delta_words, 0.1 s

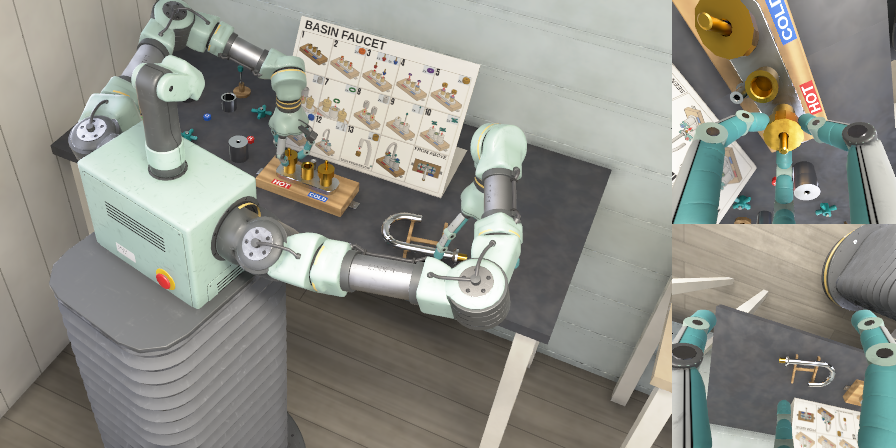R 310 1098 1059, 0 100 0, -80 0 60, 142, tips 0 -82 147, 71 41 147, -71 41 147. L -72 1273 1512, 0 100 0, -35 0 -94, 35, tips 0 25 146, 23 -13 146, -22 -13 146. Base. Camera 2205, 2 71 71, 100 -3 0

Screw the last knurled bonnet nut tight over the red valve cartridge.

R right 0 tipaway 0t500500500 L left 1 cw 35 close 15t500487495i485509493m515510493 B500500500
